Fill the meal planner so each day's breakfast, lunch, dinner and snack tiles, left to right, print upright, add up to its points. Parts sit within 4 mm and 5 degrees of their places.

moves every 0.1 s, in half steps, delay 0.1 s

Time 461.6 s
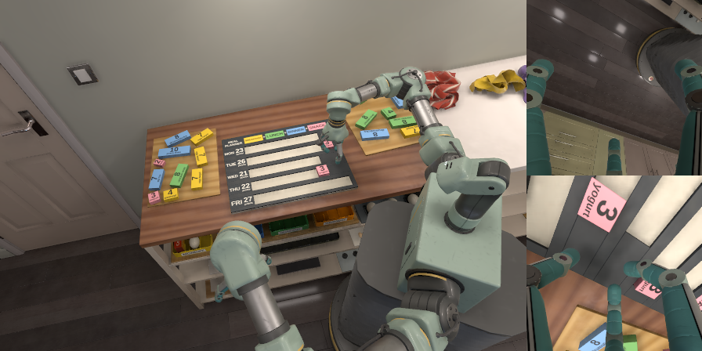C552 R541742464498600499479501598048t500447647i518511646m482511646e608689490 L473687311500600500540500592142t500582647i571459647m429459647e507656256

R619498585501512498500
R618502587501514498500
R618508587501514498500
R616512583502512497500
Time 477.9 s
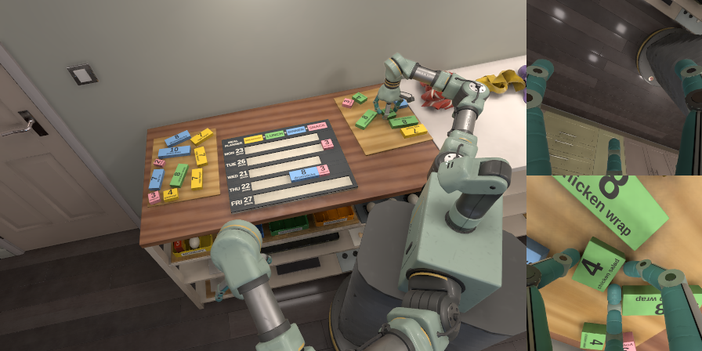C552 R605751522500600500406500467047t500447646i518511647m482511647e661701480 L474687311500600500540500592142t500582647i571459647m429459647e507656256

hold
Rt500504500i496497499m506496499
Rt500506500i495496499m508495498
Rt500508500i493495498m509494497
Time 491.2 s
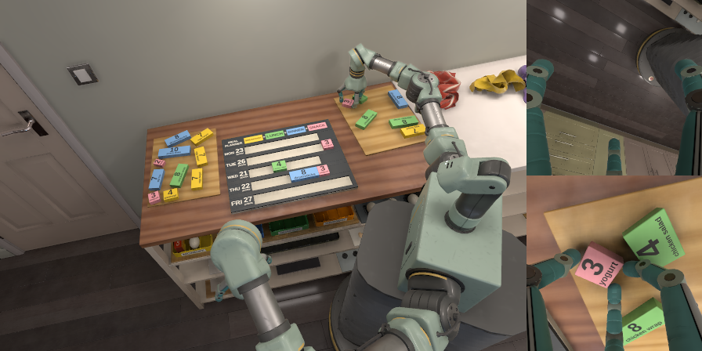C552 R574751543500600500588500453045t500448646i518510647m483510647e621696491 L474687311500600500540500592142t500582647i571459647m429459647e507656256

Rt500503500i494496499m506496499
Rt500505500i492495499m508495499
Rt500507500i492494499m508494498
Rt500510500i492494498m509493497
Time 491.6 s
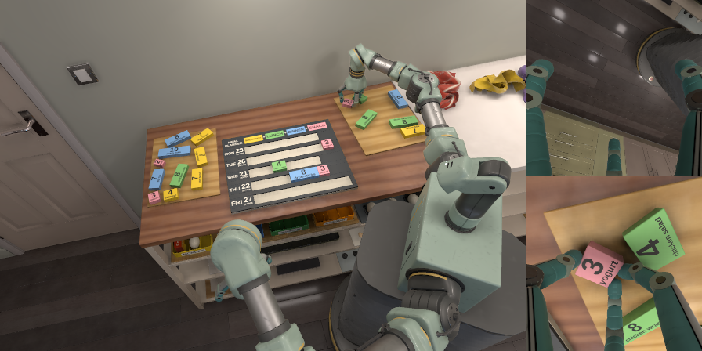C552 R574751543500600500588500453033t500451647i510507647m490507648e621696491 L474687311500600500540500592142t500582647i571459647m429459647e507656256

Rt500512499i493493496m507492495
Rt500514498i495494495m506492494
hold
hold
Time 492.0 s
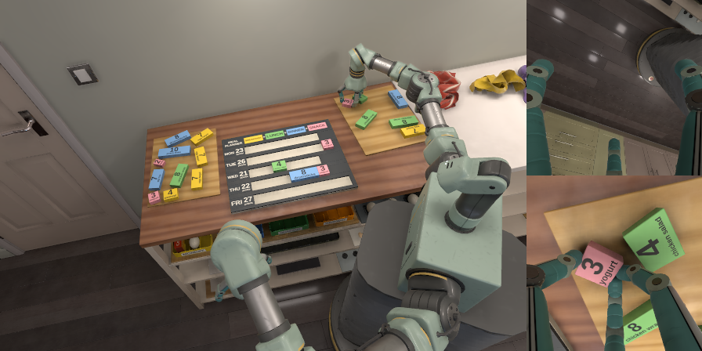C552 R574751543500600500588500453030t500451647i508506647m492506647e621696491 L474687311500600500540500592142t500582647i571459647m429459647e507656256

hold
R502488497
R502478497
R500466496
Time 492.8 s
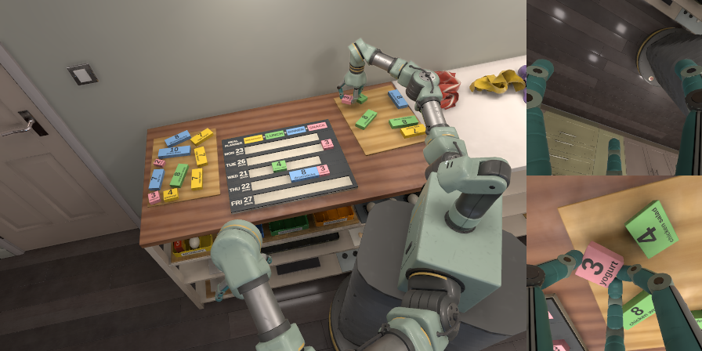C552 R572744541500600500586500449030t500452647i508506647m492506646e621693491 L474687311500600500540500592142t500582647i571459647m429459647e507656256

R426478417498540496500
R413486404497546498500
R406490397497550498500
R403496394495552497500
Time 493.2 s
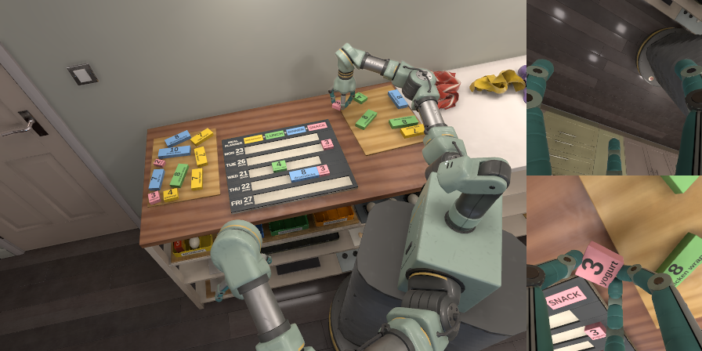C552 R557741526502600498570498429030t500452647i508506647m492506646e617692490 L474687311500600500540500592142t500582647i571459647m429459647e507656256

R404500392495552497500
R405504395495552497500
R407506398497552498500
R418508408496548500500
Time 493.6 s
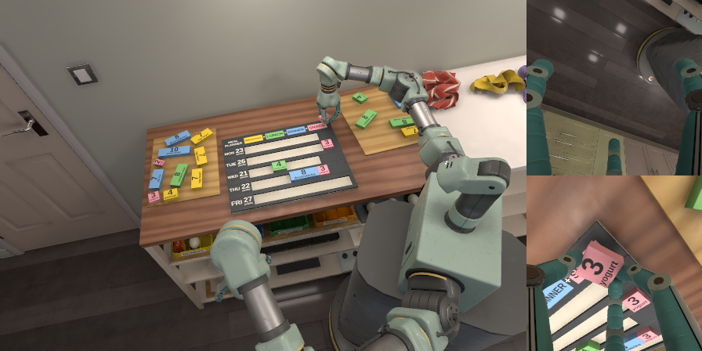C552 R541741508503600495547494412030t500452647i508506647m492506646e606692490 L474687311500600500540500592142t500582647i571459647m429459647e507656256

R432508420496540500500
R452506445497528501500
R468504464499518502500
R487502483499510502500
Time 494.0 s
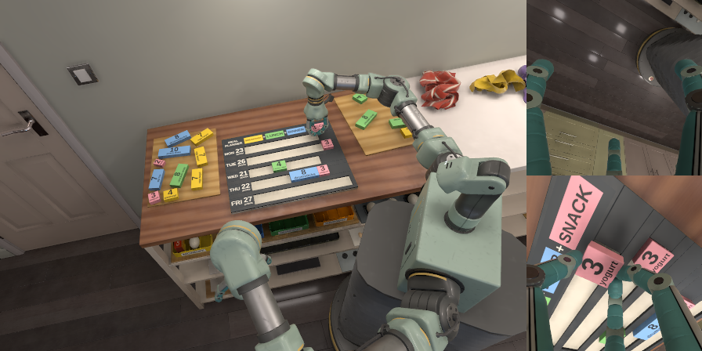C552 R527743492502600492520492402030t500452647i508506647m492506646e595695488 L473687311500600500540500592142t500582647i571459647m429459647e507656256

hold
hold
hold
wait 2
R502498501
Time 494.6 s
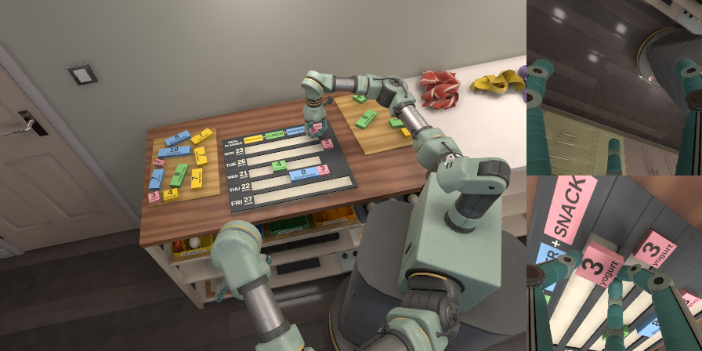C552 R525744491501600492517492402030t500452647i508506647m492506646e594696488 L474687311500600500540500592142t500582647i571459647m429459647e507656256

hold
hold
hold
R501506498506502501500
R499516497509504501500
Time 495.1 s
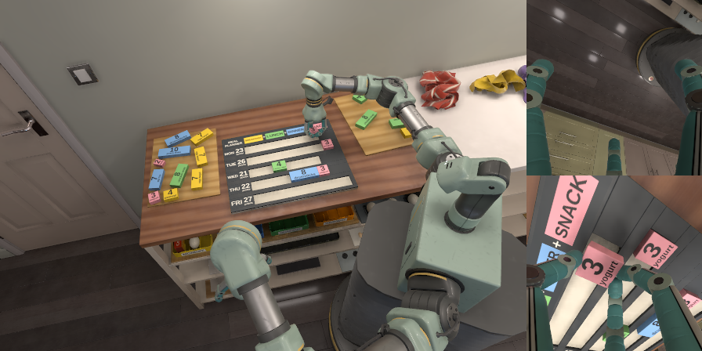C552 R525744491501600492517492402030t500452647i508506647m492506646e594696488 L474687311500600500540500592142t500582647i571459647m429459647e507656256

R499522497509502501500
R499520497
R501514498503500499500
R503510499
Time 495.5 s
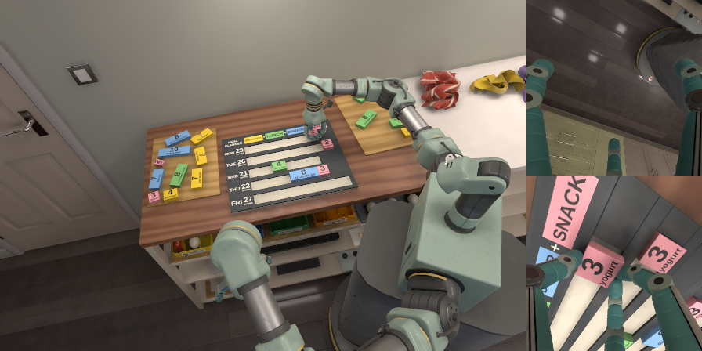C552 R525748491501600496516496401030t500452647i508506647m492506646e594698488 L474687311500600500540500592142t500582647i571459647m429459647e507656256

R502504501
R501502503
R502500501503500502500
R504502498508500502500
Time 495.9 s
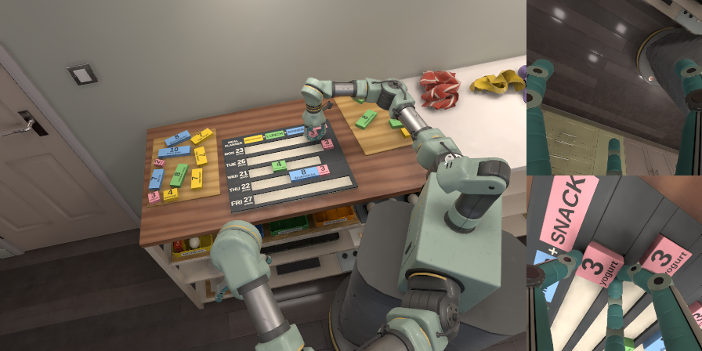C552 R525749491501600497516497401030t500452647i508506647m492506646e594698488 L474687311500600500540500592142t500582647i571459647m429459647e507656256

R505502496508500502500
R504504498506500501500
R504502498
hold
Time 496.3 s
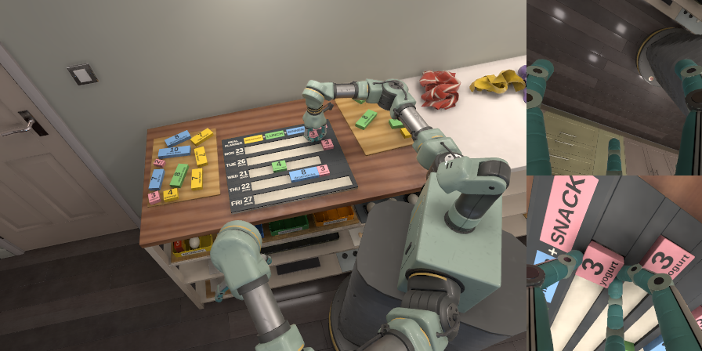C552 R525750491500600501516501401030t500452647i508507647m492507646e595699489 L474687311500600500540500592142t500582647i571459647m429459647e507656256

hold
hold
Rt500490500i507504500m493504500
Rt500485499
Rt500482498i507504499m493504499
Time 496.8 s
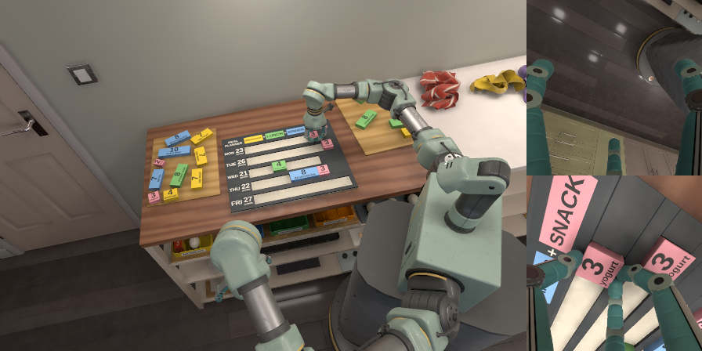C552 R525751491500600502516502401032t500451647i509507646m491507646e596699489 L474687311500600500540500592142t500582647i571459647m429459647e507656256

Rt500494499i508504500m492505500
Rt500506500i504502500m495502500
Rt500510501i503500501m497500501
Rt500508501i500499501m500499501
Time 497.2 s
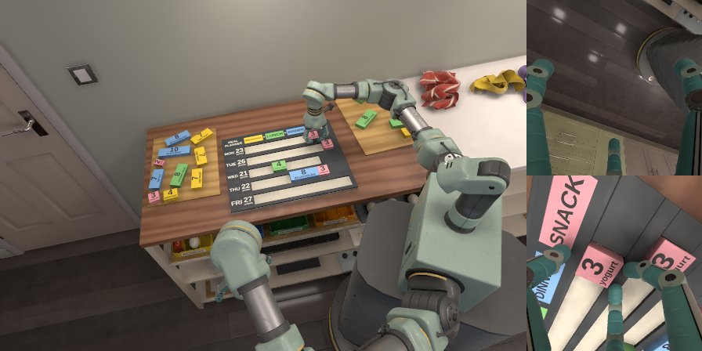C552 R525751491500600502516502401053t500439646i517511646m482512646e596699489 L474687311500600500540500592142t500582647i571459647m429459647e507656256

hold
Rt500502500
Rm500499500
Rt500501500
Ri501500500
hold
R501492498
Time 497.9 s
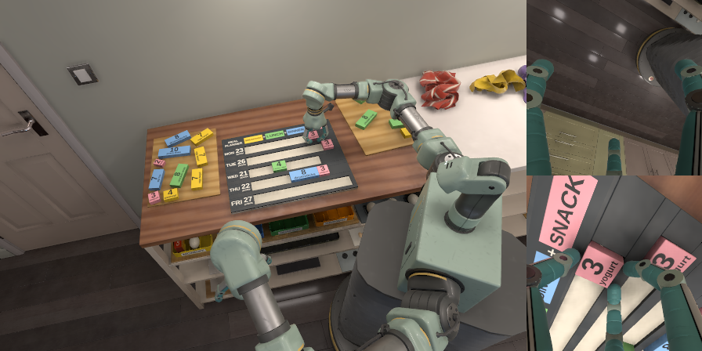C552 R525751491500600502516502401047t500448647i518511647m482510647e596699489 L474687311500600500540500592142t500582647i571459647m429459647e507656256

R501486498
R503476499500502500500
R506470501
R521466508500508500500
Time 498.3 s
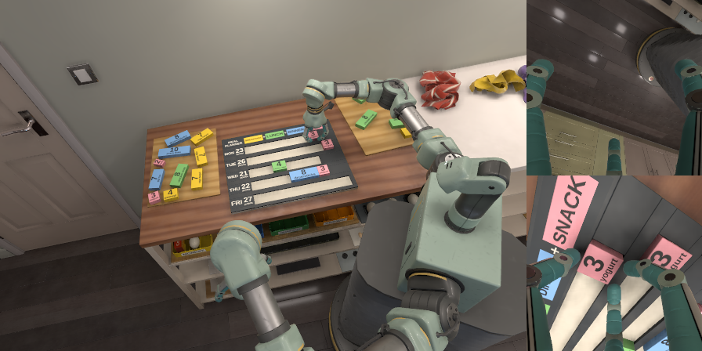C552 R525748491500600502515502401047t500448647i518511647m482510647e596698489 L474687311500600500540500592142t500582647i571459647m429459647e507656256

R540468520500518500500
R565472535500530500500
R587478549500540500500
R607484559500548500500
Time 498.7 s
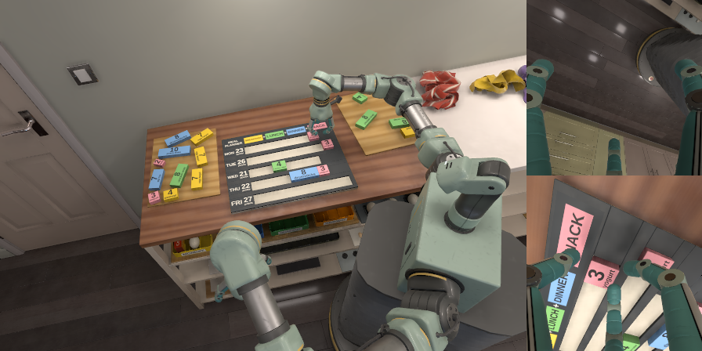C552 R534743496500600502502502400047t500448647i518511647m482510647e601696490 L473687311500600500540500592142t500582647i571459647m429459647e507656256

R616490564500552500500
R619494566498554499500
R619496566498554499500
R619496566500554500500
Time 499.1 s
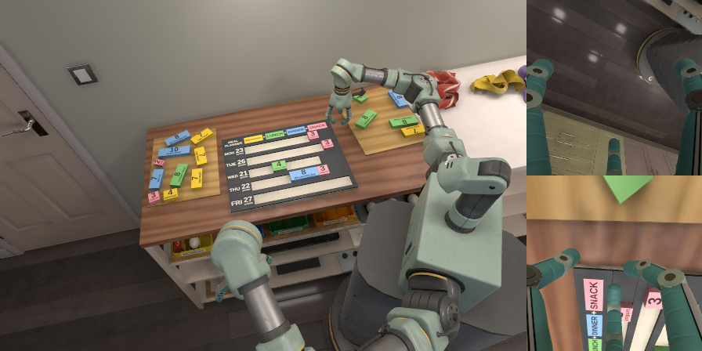C552 R555742509501600501468501405047t500448647i518511647m482510647e620697491 L474687311500600500540500592142t500582647i571459647m429459647e507656256

R619496566500554500500
R620496564500556500500
R619496566500556500500
R619498566500554500500
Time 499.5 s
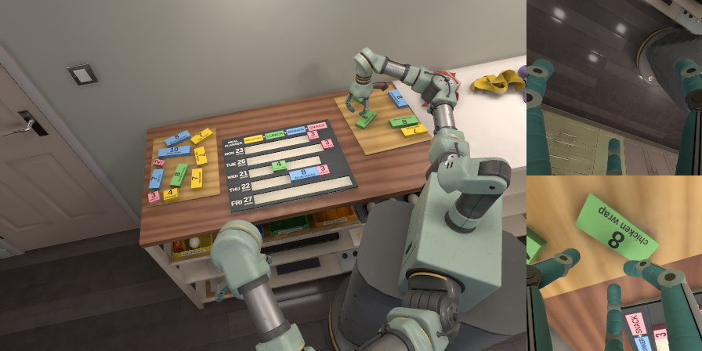C552 R578741521500600500437500423047t500448647i518511647m482510647e636698489 L474687311500600500540500592142t500582647i571459647m429459647e507656256

R619502566500554500500
R620506564501554498500
R620508564501554498500
R610510561503550499500
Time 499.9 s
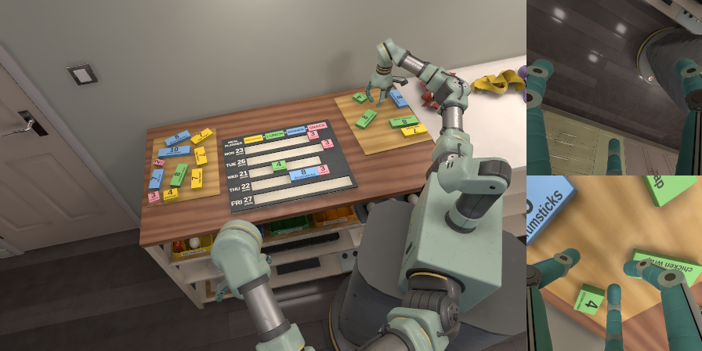C552 R600743534500600499413500450047t500448647i518511647m482510647e647700486 L474687311500600500540500592142t500582647i571459647m429459647e507656256

R599510554502544501500
R576510540502536501500
R553506525501524498500
R528502512501514498500
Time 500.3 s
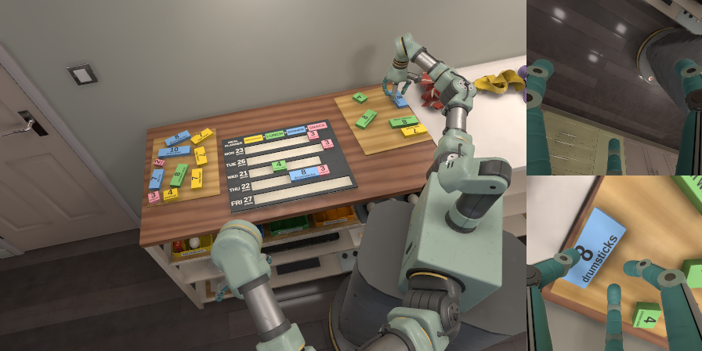C552 R618745544499600499403499476047t500448647i518511647m482510647e651701484 L474687311500600500540500592142t500582647i571459647m429459647e507656256

R511498505
hold
hold
hold
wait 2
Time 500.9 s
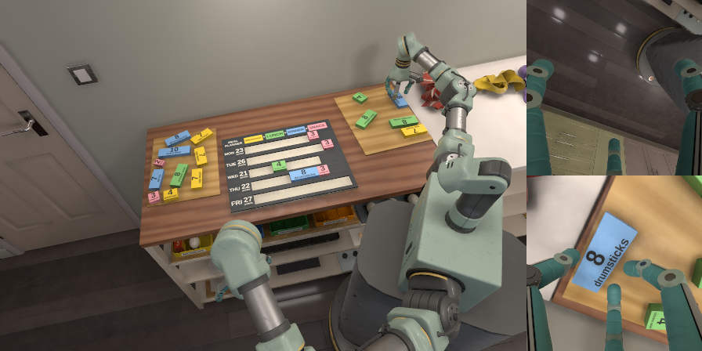C552 R620746546500600500402500480047t500448647i518511647m482510647e651700484 L474687311500600500540500592142t500582647i571459647m429459647e507656256

R499496497
hold
hold
R500496496
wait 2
R501506498
R502514497
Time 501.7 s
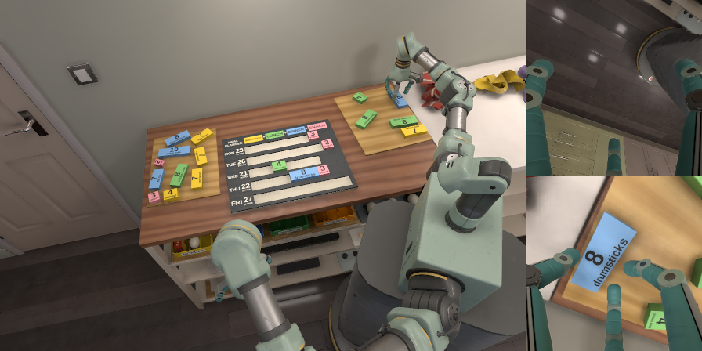C552 R620746546500600500402500480047t500448647i518511647m482510647e651700484 L474687311500600500540500592142t500582647i571459647m429459647e507656256

R502520497
R500520496
R501518498
R501512498
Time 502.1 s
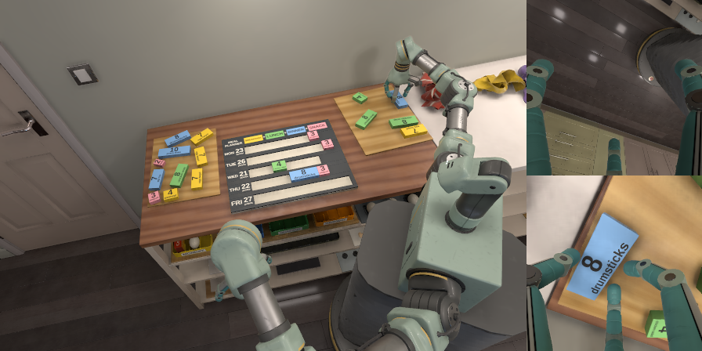C552 R620750545500600500402500480047t500448647i518511647m482510647e652701484 L474687311500600500540500592142t500582647i571459647m429459647e507656256

hold
hold
hold
Rt500506500i492495500m508496500
hold
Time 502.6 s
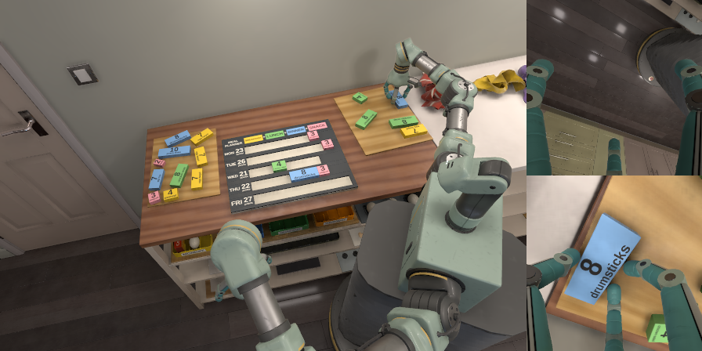C552 R620751546500600500402500480047t500448647i518511647m482510647e652701484 L474687311500600500540500592142t500582647i571459647m429459647e507656256

Rm507496500
Rt500504500i494496499m505496500
Rt500506499i492495497m507495498
Rt500508499i491494495m508494497
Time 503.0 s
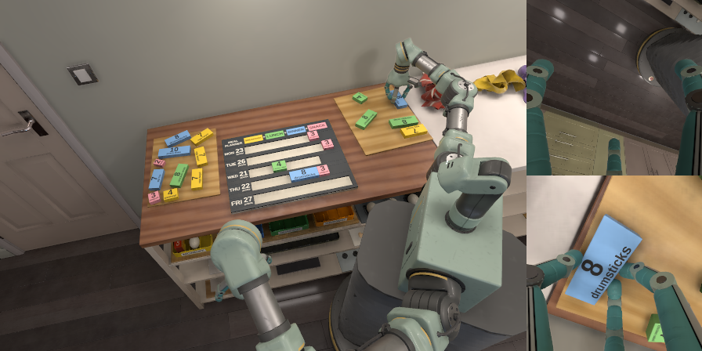C552 R620751546500600500402500480035t500451647i512507648m488507648e652701484 L474687311500600500540500592142t500582647i571459647m429459647e507656256

Rt500509499i490493494m508493496
Rt500511499i492492494m507493495
Rt500513499i495492495m505493495
hold
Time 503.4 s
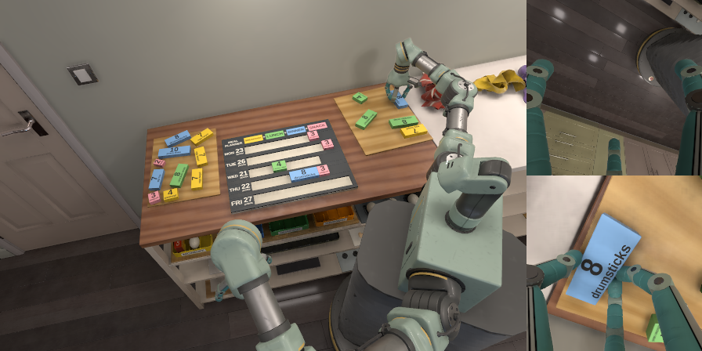C552 R620751546500600500402500480030t500451647i507506646m492506647e652701484 L474687311500600500540500592142t500582647i571459647m429459647e507656256

hold
hold
R502488497
R502478497
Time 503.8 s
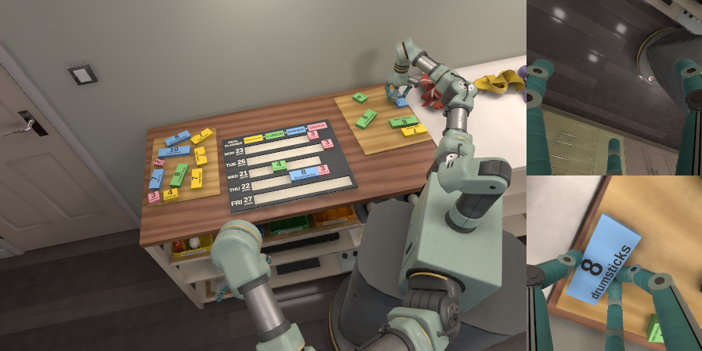C552 R620751546500600500402500480030t500451647i507506645m491506646e652701484 L474687311500600500540500592142t500582647i571459647m429459647e507656256

R498466496
R493460493500496500500
R478460482500490500500
R459462468500480500500
